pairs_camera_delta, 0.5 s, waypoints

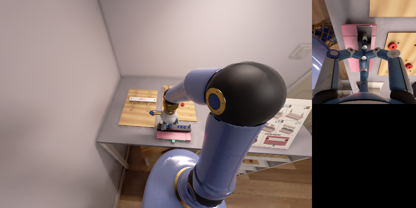R 67 124 698, 0 62 79, 56 -65 51, 8, tips 0 -12 131, 11 6 132, -10 5 131. Base. Head 5 52. Camera 704, 0 -62 -78

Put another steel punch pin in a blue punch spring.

position x=+1 y=-3 z=+2 rotation rx=-0.1 ry=+0.0 rz=+0.0 grip=-8 thumb thumb_x=+0 thumb_y=+3 thumb_z=-2 index index_x=-6 index_y=-4 index_z=-4 middle middle_x=+5 middle_y=-3 middle_z=-3 | base forward=+0 left=+0 turn_left=+0.0 | head pan=+0.0 tilt=-0.1
